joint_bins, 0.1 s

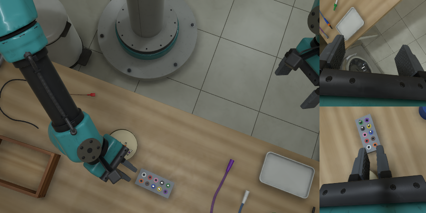R joints -9 57 78 46 22 89, 764 -21 90, 41 61 -68, 83 -56 0, 16. L joints 10 20 113 12 18 80, 576 371 223, 49 -28 -83, -85 -34 -39, 94. Camera 785 54 947, -22 1 -98, 0 100 1

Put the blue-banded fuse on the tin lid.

129 131 125 134 130 121 45 128 128 128 128 128 128 255
